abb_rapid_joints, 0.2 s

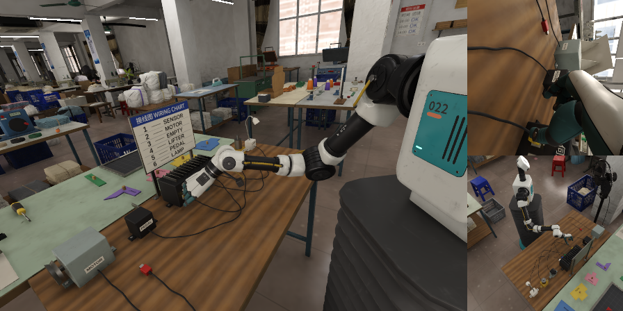R joints 12 30 93 41 -53 -66, 554 -401 70, 49 -37 -79, 62 79 1, 36, tips 15 11 125, 15 82 125, 6 44 74, -10 40 66, -22 40 59. Torso joints 386. Base. Camera 388 272 563, -1 -90 -43, -99 6 -9
MoveAbsJ [11.7,29.9,92.7,41.5,-52.6,-66.2], vmax, fine, tool0;
g_MoveTo 36.5;
Set_thumb [14.6,11.3,124.8];
Set_index [14.6,81.9,125.0];
Set_middle [6.3,43.7,73.9];
Set_ring [-9.9,40.0,65.7];
Set_little [-21.7,39.6,59.1];
Set_torso [386.0];
Set_base [0.0,0.0,0.0];

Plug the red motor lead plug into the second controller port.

MoveAbsJ [15.8,19.6,91.5,30.6,-55.7,-66.0], vmax, fine, tool0;
Set_thumb [14.7,11.4,124.8];
Set_index [14.4,82.3,125.8];
Set_middle [6.3,43.7,74.0];
Set_ring [-9.9,39.9,65.8];
Set_little [-21.4,39.5,58.5];
Set_base [0.1,-0.2,0.0];
